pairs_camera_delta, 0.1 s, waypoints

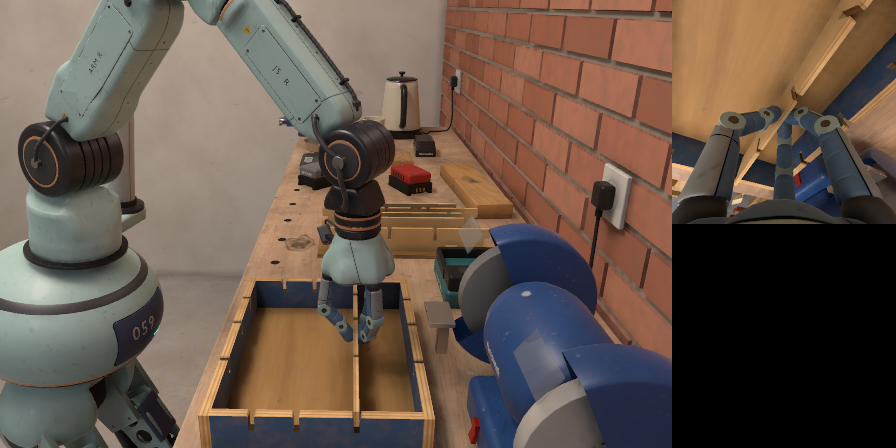R 31 149 792, 2 93 36, 100 -1 -2, 0, tips 0 -12 145, 4 4 145, -6 4 145. Base. Camera 480, 0 -93 -36

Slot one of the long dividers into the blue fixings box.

position x=+0 y=+6 z=+3 grip=+36 thumb thumb_x=+0 thumb_y=+28 thumb_z=-20 index index_x=-31 index_y=-20 index_z=-32 middle middle_x=+31 middle_y=-19 middle_z=-31
